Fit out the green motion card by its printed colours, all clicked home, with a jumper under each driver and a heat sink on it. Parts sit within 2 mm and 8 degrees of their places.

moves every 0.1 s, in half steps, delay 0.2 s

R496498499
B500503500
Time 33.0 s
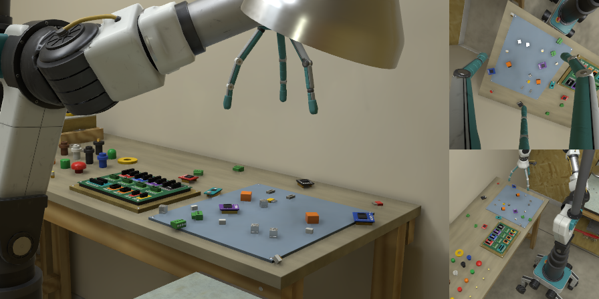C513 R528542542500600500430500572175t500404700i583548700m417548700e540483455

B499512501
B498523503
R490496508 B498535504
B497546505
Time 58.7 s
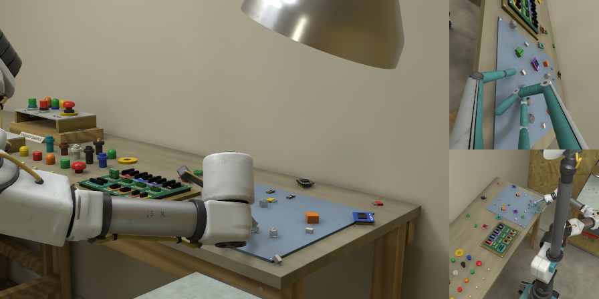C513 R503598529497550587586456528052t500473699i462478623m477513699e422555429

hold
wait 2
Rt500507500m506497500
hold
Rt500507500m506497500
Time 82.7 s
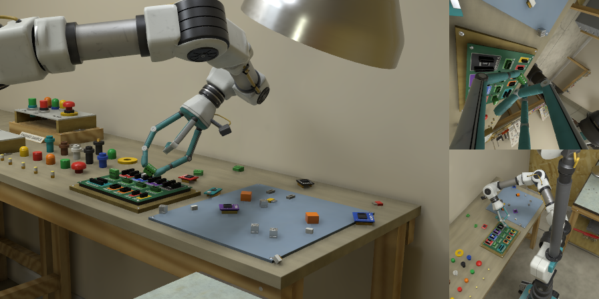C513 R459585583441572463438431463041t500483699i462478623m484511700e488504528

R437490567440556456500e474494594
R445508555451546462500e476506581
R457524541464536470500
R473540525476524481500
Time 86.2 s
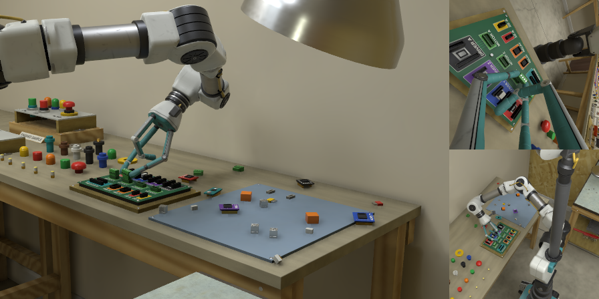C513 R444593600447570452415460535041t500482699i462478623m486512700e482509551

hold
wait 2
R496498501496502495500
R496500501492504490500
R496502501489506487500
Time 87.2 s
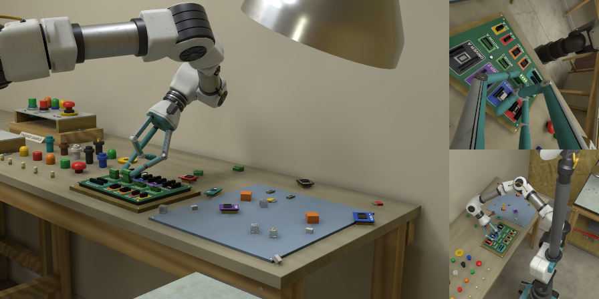C513 R444594600451571450414469540041t500482699i462478623m486512700e481508553

hold
hold
hold
hold
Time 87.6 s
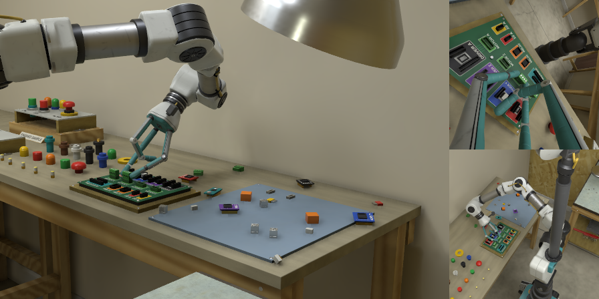C513 R444594600451570449414469541041t500482699i462478623m486512700e481508554

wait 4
R499498498
hold
hold
Rt500493500m493504500
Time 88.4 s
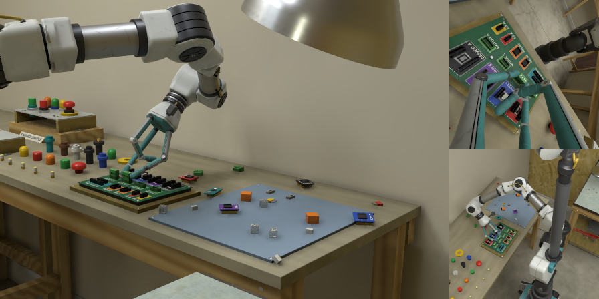C513 R444594600451570449414469541041t500482699i462478623m486512700e481508554

hold
Rt500493499m493503499
Rt500496500m495502500
Rm498499500
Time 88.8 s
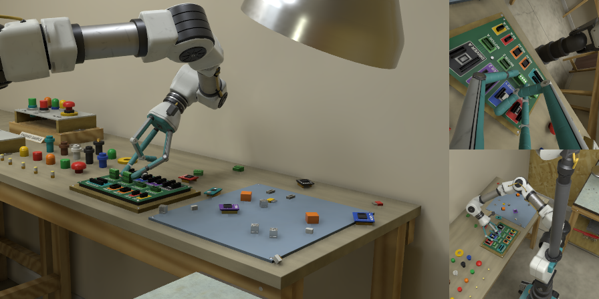C513 R444594600451570449414469541049t500476699i462478623m480516699e481509554

Rt500499501m499498500
Rm500497500
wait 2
R496492499504498499500
R493482498509496497500
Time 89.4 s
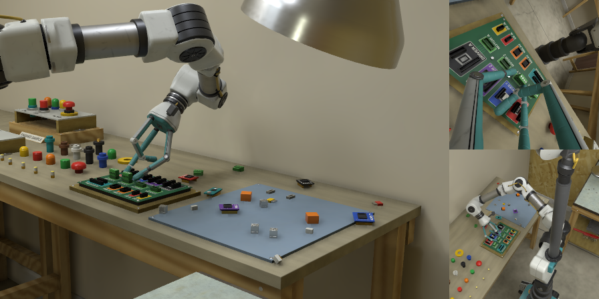C513 R444594600451570449414469541052t500473699i462478623m477513699e481508554

R488468496525488493500
R480458492541478490500
R473462488557466486500
R467474484565458481500
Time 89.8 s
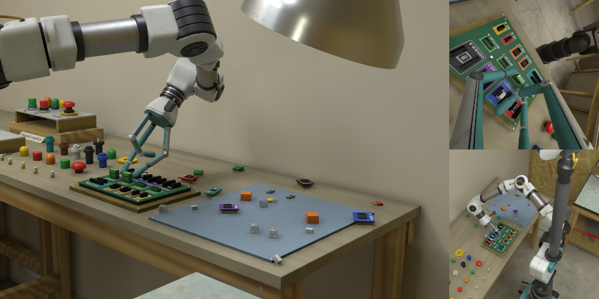C513 R443591600456578456411468531052t500473699i462478623m477513699e483503548

R465488485568454476500
R467498486563454474500e507460419
R473504488550460474500
R478506491537468478500
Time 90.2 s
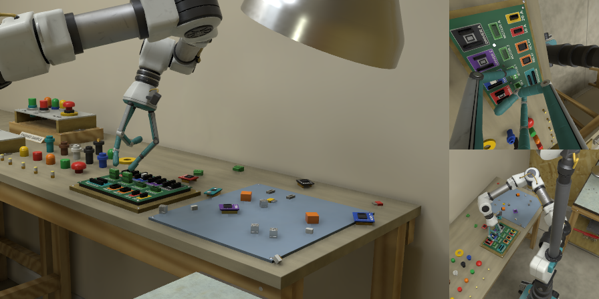C513 R439589599478596482403476493052t500473699i462478623m477513699e485494532

R485504495523480486500
hold
R496502499503496497500
hold
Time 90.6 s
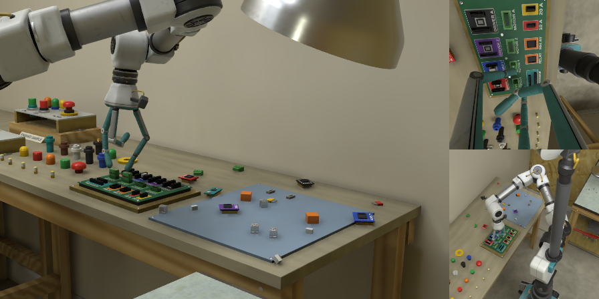C513 R437591599490599497404489476052t500473699i462478623m477513699e485491527

R497506499
R497510499
R497514499
R497514499
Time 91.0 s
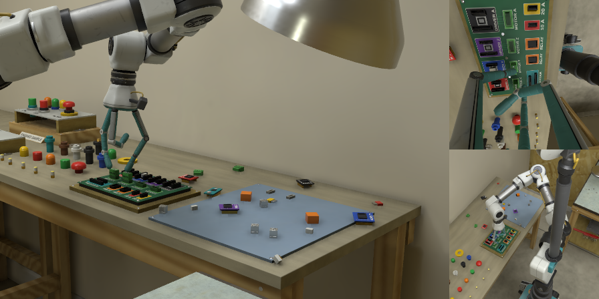C513 R438592599490599497404490475052t500474699i462478623m477513699e485491527

R496516499t500498502
R496518499t500496503
Rt500493504
Rt500491505
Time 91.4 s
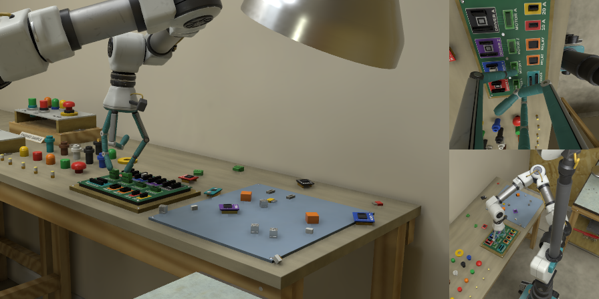C513 R438592599491600498404491475050t500476699i462478623m477513699e485491527

Rt500489505
Rt500487504
Rt500486503
Rt500485501
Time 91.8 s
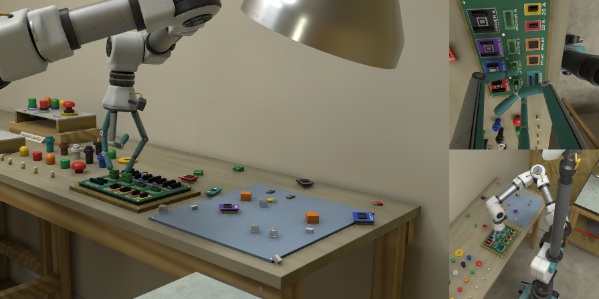C513 R438592599492600498403492475051t500475701i462478623m477513699e485491528

Rt500485501
Rt500490501
R500514500
R500510500t500494501
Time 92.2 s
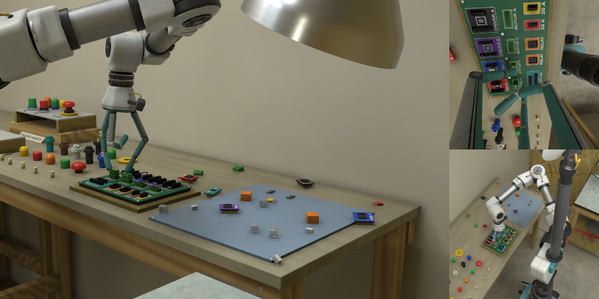C513 R437592599492600498404492475052t500473699i462478623m477513699e485491528

R500504500t500494502
R499498498499500504500
R501490496499504504500
R506484492501510504500
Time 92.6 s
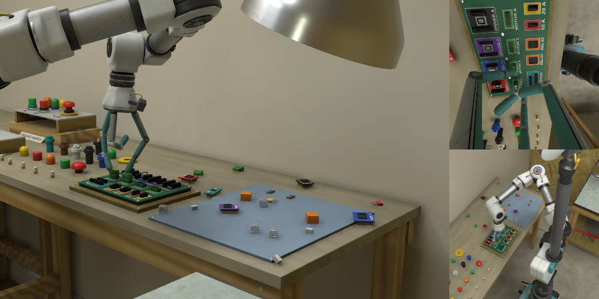C513 R437592599491600498404491475052t500474699i462478623m477513699e485491527

R521476480504528505500
R535466466509546507500t500499500
R552460450510568511500
R563462439512580517500
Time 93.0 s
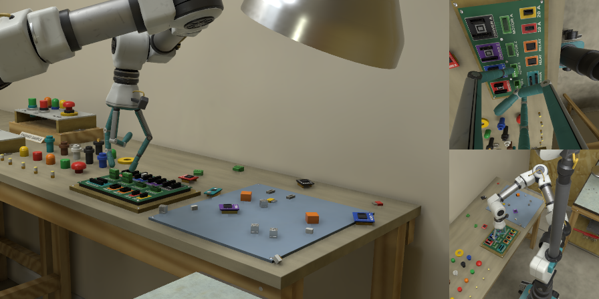C513 R441589596488599501401488489056t500468700i462478623m477513699e486492518

R570474435512588521500
R573488432511592524500
R573504432508592529500
R572518434507590532500
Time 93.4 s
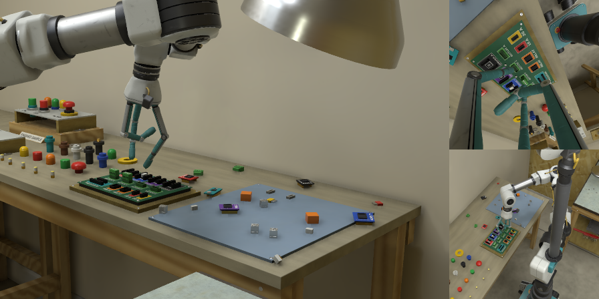C513 R453583586481597518411476538056t500467700i462478623m477513699e484501487

R572526434504588537500
R572530434503586539500
R573530432503584544500
R573530432501584546500
